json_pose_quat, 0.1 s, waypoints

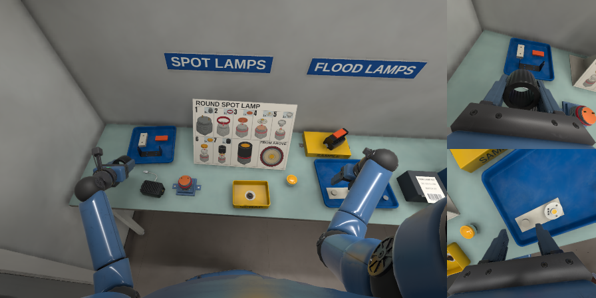R 420 -522 93, 14 5 -99, -39 -91 -11, 58. L 583 315 156, 76 -9 -64, -12 -99 0, 58. Base. Camera 102 -9 887, 56 -7 -82, -13 -99 0
{"right": {"position": [0.420, -0.522, 0.093], "rotation": [0.040, -0.976, 0.204, -0.065], "gripper": 0.058}, "left": {"position": [0.583, 0.315, 0.156], "rotation": [0.026, 0.905, -0.053, 0.422], "gripper": 0.058}, "base": [0.000, 0.000, 0.000]}

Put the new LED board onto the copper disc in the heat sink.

{"right": {"position": [0.412, -0.602, 0.066], "rotation": [0.011, -0.964, 0.264, -0.017]}, "left": {"position": [0.583, 0.314, 0.157], "rotation": [0.025, 0.906, -0.054, 0.420], "gripper": 0.048}}
